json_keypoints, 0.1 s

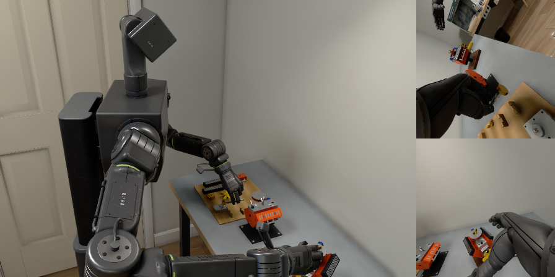R 449 -327 274, 1 81 -58, 100 -1 1, 81, tips 12 -21 97, 17 101 98, 3 101 98, -11 101 96, -23 96 79. L 366 133 86, 30 12 -95, -37 93 0, 4, tips 12 -30 105, 21 -47 106, 6 -47 105, -9 -35 48, -18 -35 44. Base. Camera 206 -1035 940, 4 89 -45, 100 -4 2
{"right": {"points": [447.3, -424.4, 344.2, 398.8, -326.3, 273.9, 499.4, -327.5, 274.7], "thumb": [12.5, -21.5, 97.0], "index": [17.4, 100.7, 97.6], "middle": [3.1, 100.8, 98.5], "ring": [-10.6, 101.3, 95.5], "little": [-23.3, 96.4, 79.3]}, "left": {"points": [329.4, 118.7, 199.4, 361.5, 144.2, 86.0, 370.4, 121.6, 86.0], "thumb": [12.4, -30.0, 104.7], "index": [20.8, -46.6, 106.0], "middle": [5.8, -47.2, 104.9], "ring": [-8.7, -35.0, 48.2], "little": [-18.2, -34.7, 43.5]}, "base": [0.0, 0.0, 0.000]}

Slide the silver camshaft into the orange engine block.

{"right": {"points": [447.1, -424.8, 344.1, 398.6, -326.6, 273.9, 499.2, -327.9, 274.6], "thumb": [11.6, -20.8, 97.7], "index": [17.3, 100.1, 97.8], "middle": [3.2, 100.4, 99.1], "ring": [-10.5, 101.0, 95.1], "little": [-23.5, 97.6, 77.9]}, "left": {"points": [307.0, 73.0, 203.2, 339.1, 97.3, 89.7, 346.9, 78.9, 89.7], "thumb": [13.6, -38.9, 102.1], "index": [19.2, -41.7, 103.9], "middle": [5.0, -44.2, 103.4], "ring": [-8.9, -35.2, 48.2], "little": [-17.9, -34.7, 43.4]}}
